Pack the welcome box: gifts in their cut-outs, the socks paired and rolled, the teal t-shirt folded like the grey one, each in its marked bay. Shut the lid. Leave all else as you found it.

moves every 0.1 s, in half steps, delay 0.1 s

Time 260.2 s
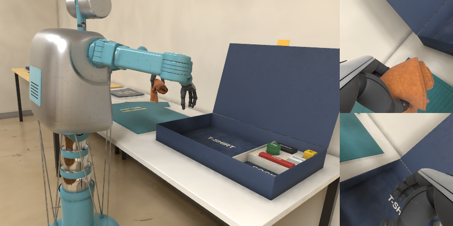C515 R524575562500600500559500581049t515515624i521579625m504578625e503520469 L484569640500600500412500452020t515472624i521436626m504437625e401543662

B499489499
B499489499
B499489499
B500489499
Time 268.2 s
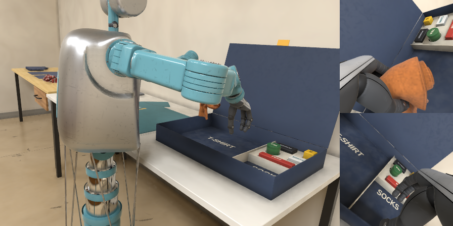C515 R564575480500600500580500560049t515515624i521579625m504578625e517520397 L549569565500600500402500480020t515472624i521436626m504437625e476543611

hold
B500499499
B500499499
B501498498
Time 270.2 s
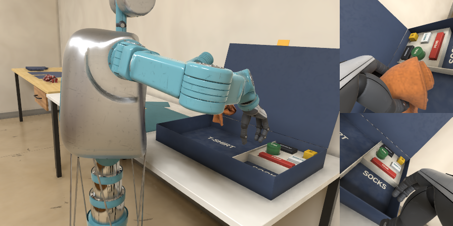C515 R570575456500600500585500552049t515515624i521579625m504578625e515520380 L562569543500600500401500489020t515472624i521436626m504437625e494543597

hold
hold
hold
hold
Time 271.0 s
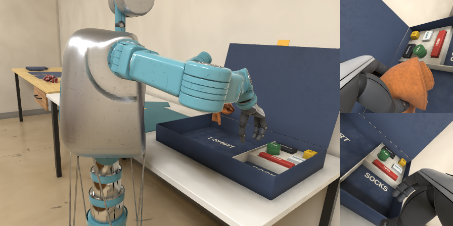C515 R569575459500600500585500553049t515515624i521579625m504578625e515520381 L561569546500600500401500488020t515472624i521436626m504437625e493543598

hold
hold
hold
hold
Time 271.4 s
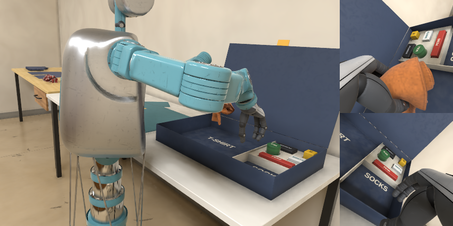C515 R569575459500600500585500553049t515515624i521579625m504578625e515520381 L561569546500600500401500488020t515472624i521436626m504437625e493543598

hold
hold
hold
hold
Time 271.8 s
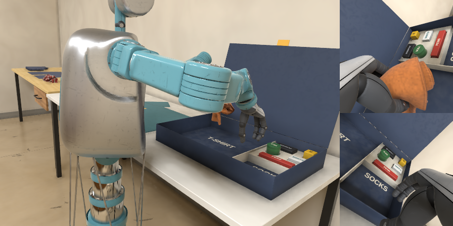C515 R569575459500600500585500553049t515515624i521579625m504578625e515520381 L561569546500600500401500488020t515472624i521436626m504437625e493543598

hold
hold
hold
hold
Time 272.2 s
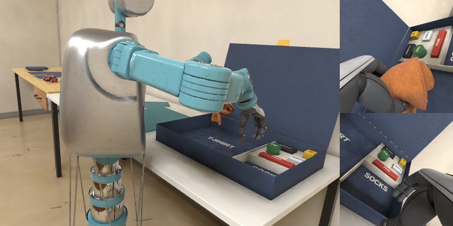C515 R569575459500600500585500553049t515515624i521579625m504578625e515520381 L561569546500600500401500488020t515472624i521436626m504437625e493543598

hold
hold
hold
hold
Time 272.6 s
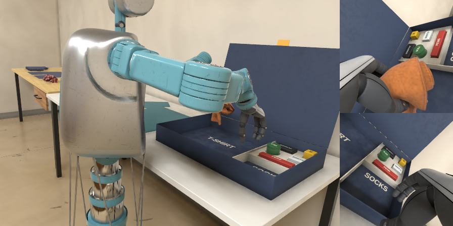C515 R569575459500600500585500553049t515515624i521579625m504578625e515520381 L561569546500600500401500488020t515472624i521436626m504437625e493543598

hold
hold
hold
hold
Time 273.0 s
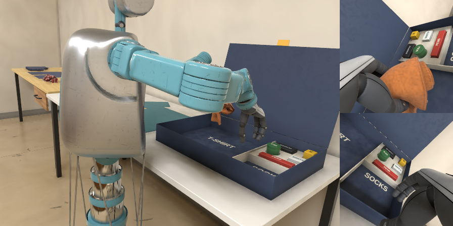C515 R569575459500600500585500553049t515515624i521579625m504578625e515520381 L561569546500600500401500488020t515472624i521436626m504437625e493543598

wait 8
B500499500
B501498499
B501497497
B501496495
B502494494
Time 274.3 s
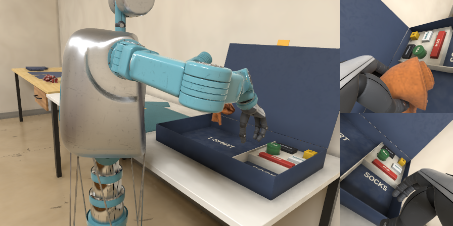C515 R569575458500600500585500553049t515515624i521579625m504578625e515520380 L562569545500600500401500489020t515472624i521436626m504437625e494543597

B502493494
B503492493
B503491492
B503491491
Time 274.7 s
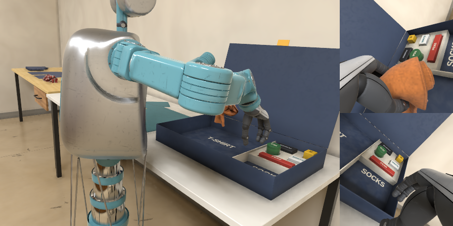C515 R570575453500600500586500551049t515515624i521579625m504578625e514520376 L564569540500600500400500491020t515472624i521436626m504437625e497543593

B503491491
B503491491
B503491491
B503491491
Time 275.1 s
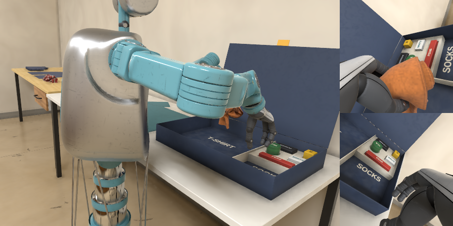C515 R571575446500600500587500549049t515515624i521579625m504578625e514520371 L568569533500600500400500493020t515472624i521436626m504437625e503543588

B502491492
B502492493
B502493493
B502495494
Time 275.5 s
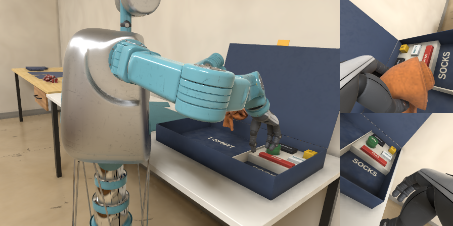C515 R572575439500600500589500546049t515515624i521579625m504578625e513520365 L571569526500600500400500496020t515472624i521436626m504437625e507543583

B502496496
B501497498
hold
B500500499
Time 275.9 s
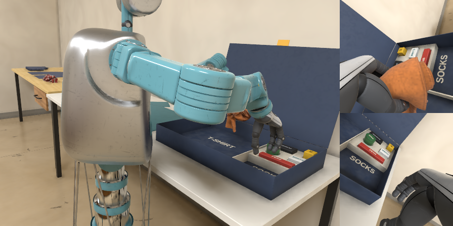C515 R573575435500600500589500545049t515515624i521579625m504578625e512520363 L573569522500600500400500497020t515472624i521436626m504437625e510543580

B501499498
B501497497
B501495496
B502494494
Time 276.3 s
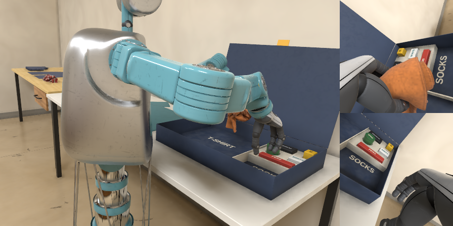C515 R573575434500600500589500545049t515515624i521579625m504578625e512520362 L573569521500600500400500498020t515472624i521436626m504437625e510543580

B502493493
B502492493
B503491492
B503491491
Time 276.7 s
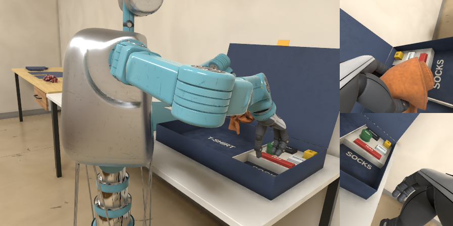C515 R573575429500600500590500543049t515515624i521579625m504578625e511520358 L575569516500600500400500500020t515472624i521436626m504437625e514543575

B503491491
B503491491
B503491491
B503491491
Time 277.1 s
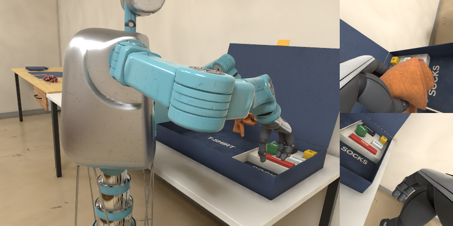C515 R574575422500600500591500540049t515515624i521579625m504578625e509520352 L578569508500600500400500503020t515472624i521436626m504437625e519543570

B503491492
B503492493
B502494493
B501495494
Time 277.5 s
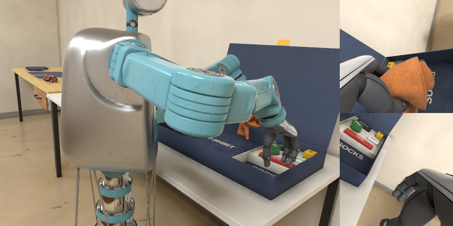C515 R574575415500600500592500538049t515515624i521579625m504578625e508520347 L581569501500600500400500505020t515472624i521436626m504437625e523543564

B501496496
B501497498
hold
B500499499
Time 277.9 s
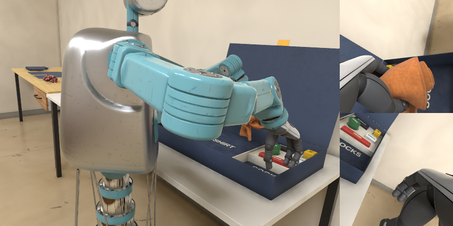C515 R574575411500600500593500537049t515515624i521579625m504578625e507520345 L582569498500600500400500506020t515472624i521436626m504437625e525543562

B501498497
B502495495
B502493494
B502492493
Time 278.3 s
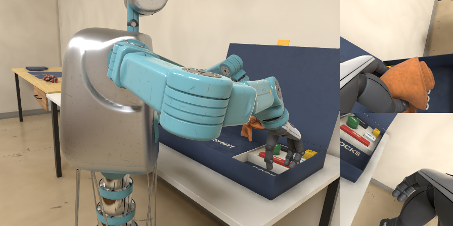C515 R574575410500600500593500536049t515515624i521579625m504578625e507520343 L583569496500600500400500507020t515472624i521436626m504437625e526543560

B503491492
B503491491
B503492492
B502493493
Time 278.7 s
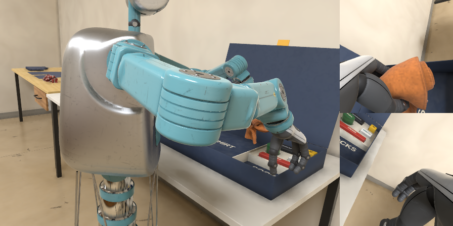C515 R574575403500600500594500534049t515515624i521579625m504578625e505520338 L585569489500600500400500510020t515472624i521436626m504437625e530543554

B502494494
B501496496
hold
hold
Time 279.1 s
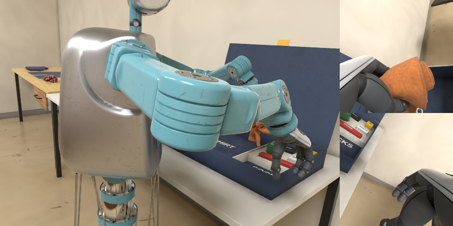C515 R574575398500600500595500532049t515515624i521579625m504578625e504520335 L587569484500600500401500512020t515472624i521436626m504437625e532543550

hold
hold
hold
hold
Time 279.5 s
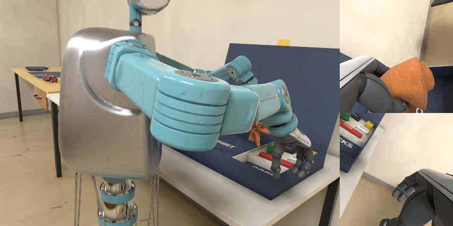C515 R574575398500600500595500532049t515515624i521579625m504578625e504520335 L586569484500600500401500512020t515472624i521436626m504437625e532543551

hold
hold
hold
hold
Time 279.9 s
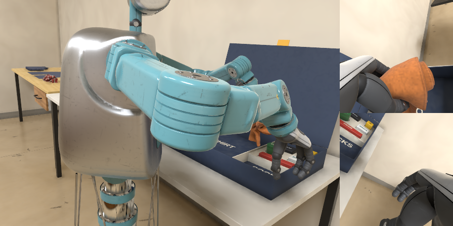C515 R574575398500600500595500532049t515515624i521579625m504578625e504520335 L586569484500600500401500512020t515472624i521436626m504437625e532543551

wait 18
L504508498
L508520499
L513532499
L516540497
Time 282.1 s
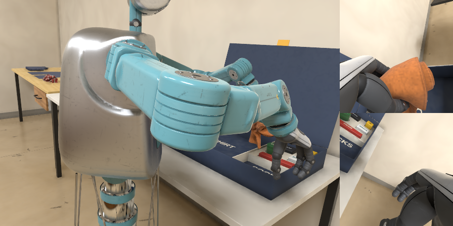C515 R574575398500600500595500532049t515515624i521579625m504578625e504520335 L588572484499600500401499512020t515472624i521436626m504437625e532543550

L518544496
L516544497
L517544499
L518544496
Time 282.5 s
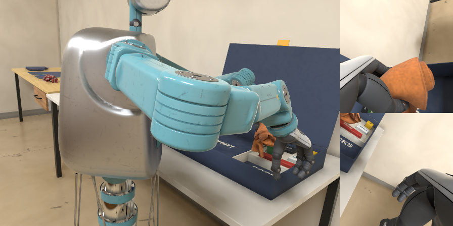C515 R574575398500600500595500532049t515515624i521579625m504578625e504520335 L591581483499600500401499512020t515472624i521436626m504437625e531547549

L518544496
L518544496
L516544497
L516544497
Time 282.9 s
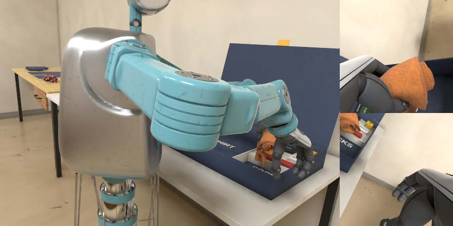C515 R574575398500600500595500532049t515515624i521579625m504578625e504520335 L595589483499600500401499512020t515472624i521436626m504437625e530551546

L514544498
L512544497e496510491
L504544498e496510495
L496544500
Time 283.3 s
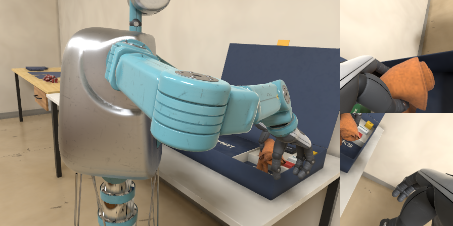C515 R574575398500600500595500532049t515515624i521579625m504578625e504520335 L598599482499600500401499512020t515472624i521436626m504437625e529553544

L484540503
L471534504
L465530504
L463528505
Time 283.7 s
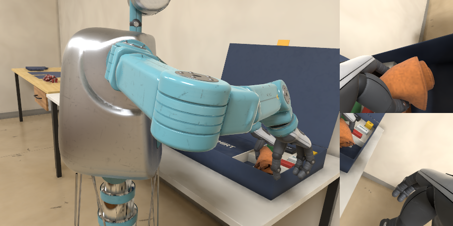C515 R574575398500600500595500532049t515515624i521579625m504578625e504520335 L594608483500600500401500512020t515472624i521436626m504437625e526557545

L463528505
L463530505
L469530503
L475526502
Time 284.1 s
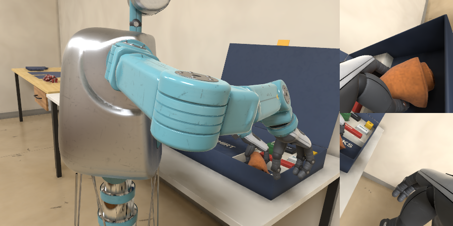C515 R574575398500600500595500532049t515515624i521579625m504578625e504520335 L586614483500600500401500512020t515472624i521436626m504437625e522561548

L481520502
L487516501
L494508501
hold
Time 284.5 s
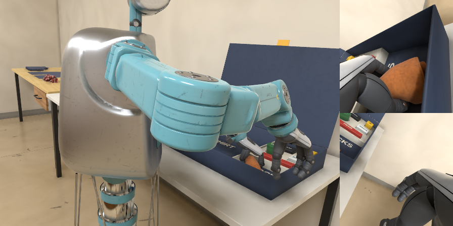C515 R574575398500600500595500532049t515515624i521579625m504578625e504520335 L582618484500600500401500512020t515472624i521436626m504437625e519564549

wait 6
Lt500501500
Lt500507501i500493501m500493501
Lt500519501i500480501m500481502
Lt500525500i500473500m500477501
Lt500521499i500478498m500477499
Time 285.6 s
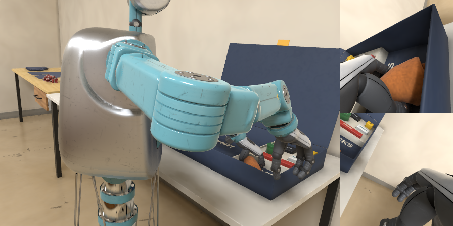C515 R574575398500600500595500532049t515515624i521579625m504578625e504520335 L582618484500600500401500512044t515483625i521424627m504425627e519564549

Lt500512499i500488498
hold
hold
hold
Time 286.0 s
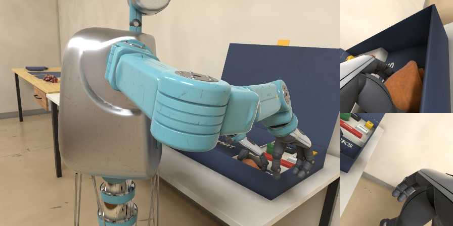C515 R574575398500600500595500532049t515515624i521579625m504578625e504520335 L582618484500600500401500512077t515499624i521407625m504407625e519564549

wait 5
L500488500
L500472500
L500456500e513480510
L500444500
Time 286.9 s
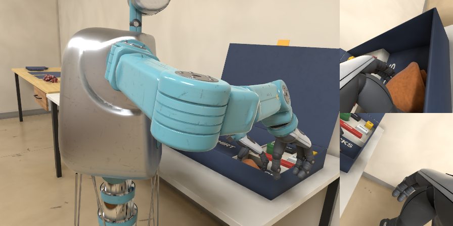C515 R574575398500600500595500532049t515515624i521579625m504578625e504520335 L582616484500600500401500512078t515500624i521407625m504407625e519563550

L503438501
L503438501
L502438499
L504438498
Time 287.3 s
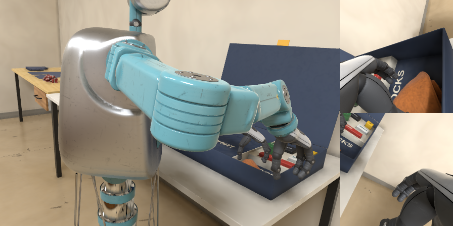C515 R574575398500600500595500532049t515515624i521579625m504578625e504520335 L582603484500600500401500511078t515500624i521407625m504407625e522559551

L506438498
L506438499
L506438499e520468500
L506440499
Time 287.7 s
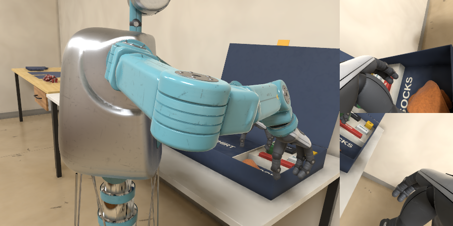C515 R574575398500600500595500532049t515515624i521579625m504578625e504520335 L583590484500600500401500512078t515500624i521407625m504407625e526554551

L506446499
L506454498
L504464500
L503474501
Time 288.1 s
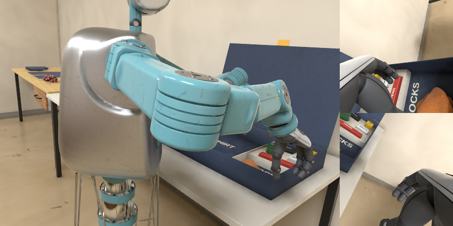C515 R574575398500600500595500532049t515515624i521579625m504578625e504520335 L585578483500600500401500512078t515500624i521407625m504407625e529548551

L502486499
hold
hold
hold
